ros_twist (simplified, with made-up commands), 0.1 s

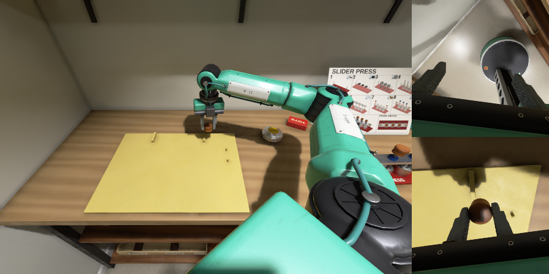R 562 -399 97, 1 0 -100, -49 -87 -1, 36. L 350 352 328, 0 0 -100, 0 -100 0, 110. Base. Head -37 42. Camera 120 -51 537, 59 -45 -67, -61 -80 0

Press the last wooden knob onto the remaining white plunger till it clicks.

right_twist: {linear: {x: -0.182, y: -0.137, z: 0.079}, angular: {x: 0.02, y: 0.01, z: -0.24}}
right_gripper: {position: 0.026}
left_twist: {linear: {x: 0.000, y: 0.000, z: 0.000}, angular: {x: 0.00, y: 0.00, z: 0.00}}
left_gripper: {position: 0.110}
cmd_vel: {linear: {x: 0.000, y: 0.000}, angular: {z: 0.00}}
head: {pan: 0.00, tilt: 0.00}
